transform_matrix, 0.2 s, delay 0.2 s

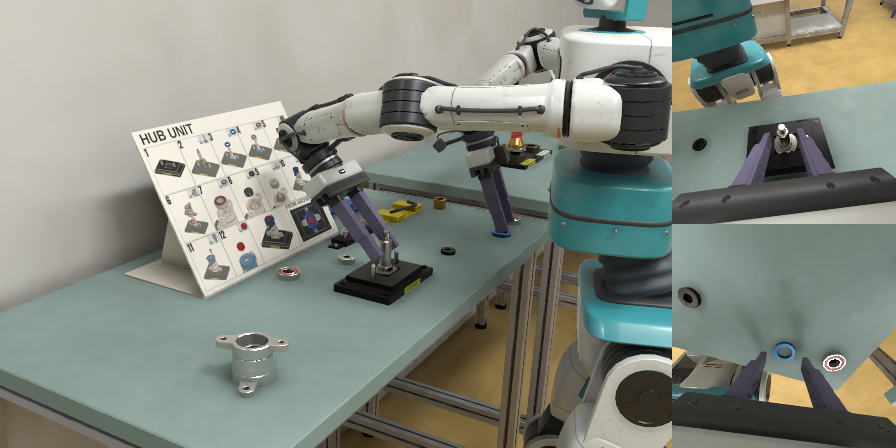R 216 -255 30, -35 5 -93, -13 -99 0, 64. L 414 76 64, -65 20 -73, 30 96 0, 47. Base. Camera 182 1353 531, 23 -92 -31, -97 -25 2
right matrix: 0.926 -0.131 -0.354 0.216 -0.121 -0.991 0.050 -0.255 -0.357 -0.003 -0.934 0.030; gripper: 0.064
left matrix: -0.696 0.295 -0.655 0.414 0.214 0.955 0.203 0.076 0.686 0.001 -0.728 0.064; gripper: 0.047
base: 0.000 0.000 0.000

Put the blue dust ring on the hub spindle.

right matrix: 0.926 -0.131 -0.354 0.216 -0.121 -0.991 0.050 -0.255 -0.357 -0.003 -0.934 0.027
left matrix: -0.696 0.295 -0.654 0.414 0.215 0.955 0.202 0.076 0.685 0.000 -0.729 0.073; gripper: 0.060
